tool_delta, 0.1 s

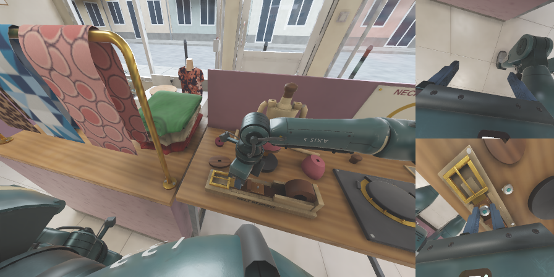R 105 395 250, 0 100 0, 58 0 82, 24. L -310 615 76, 0 100 -1, 97 0 -26, 110. Base. Camera 1222, 0 65 76, 100 0 0

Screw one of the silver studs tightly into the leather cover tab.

R500500500500500503477 B500500500
